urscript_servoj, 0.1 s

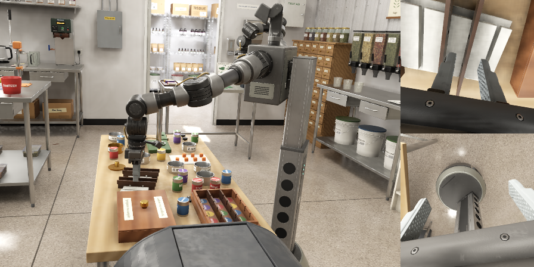R joints 161 57 -140 144 -73 31 -166, 319 -379 383, 0 0 -100, -48 -88 0, 110. L joints 46 71 -56 51 -75 -5 89, 383 722 62, 0 0 -100, -40 92 0, 32. Torso joints 815. Base. Camera -357 1881 625, 37 -89 -26, -92 -40 6
servoj([2.8089, 1.0015, -2.4438, 2.5098, -1.2669, 0.5391, -2.8979]) # right
rq_move(0) # right
servoj([0.7964, 1.2391, -0.9715, 0.8874, -1.3122, -0.0875, 1.5475]) # left
rq_move(181) # left
set_torso([0.815])
set_base([0.000, 0.000, 0.0000])

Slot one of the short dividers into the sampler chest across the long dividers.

servoj([0.7908, 1.2278, -0.9757, 0.8693, -1.2990, -0.0857, 1.5374]) # left
set_base([0.000, 0.000, -0.0002])
